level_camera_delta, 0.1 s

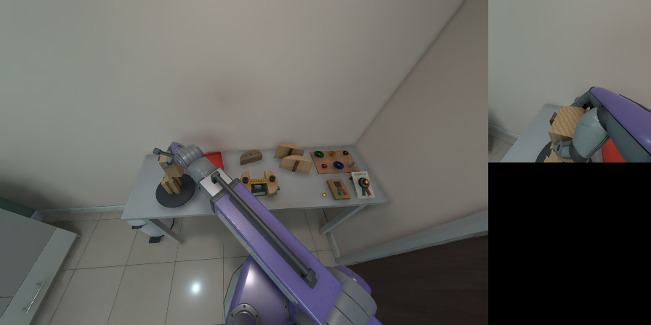R -322 532 431, -67 74 -4, -6 -1 100, 49, tips 15 12 123, 21 76 123, 4 77 123, -13 77 119, -28 75 107. Base. Camera 789, 0 79 61, 100 0 0

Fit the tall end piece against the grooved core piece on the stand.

R513508488499499500485t500525493i499482497m500496499r500497500l501497500 B500500500
